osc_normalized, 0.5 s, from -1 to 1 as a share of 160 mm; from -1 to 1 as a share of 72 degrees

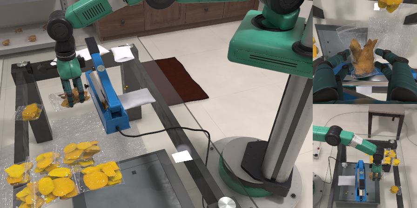R 612 408 91, 2 2 -100, 77 -64 0, 56, tips 18 -40 146, 18 32 146, -18 31 146, -18 -32 147. Camera 7 1016 692, 34 -71 -62, -90 -43 -1

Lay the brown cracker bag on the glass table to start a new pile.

[0.009, 0.017, 0.273, 0.000, 0.000, 0.000, 0.14, 0.000, 0.000, 0.000, 0.000, 0.000, 0.000, 0.000, 0.000, 0.000, 0.000, 0.000, 0.000]
